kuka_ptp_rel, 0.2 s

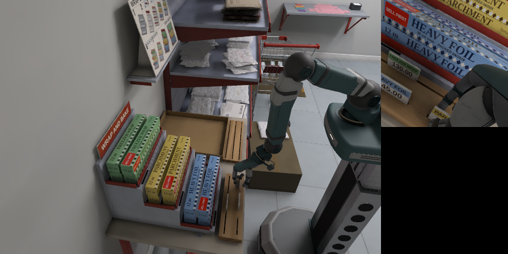R joints -21 59 123 -43 26, 484 190 903, 0 28 -96, 100 0 0, 8, tips 15 31 124, 15 63 126, 6 43 75. Torso joints 829. Base. Camera 555 987 1845, 15 -77 -62, -98 -19 -1

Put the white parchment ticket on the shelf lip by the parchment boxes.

GRIP(0.0)
SET_thumb({thumb_x 0.0, thumb_y 1.1, thumb_z 0.0})
SET_index({index_x 0.2, index_y -2.3, index_z 0.1})
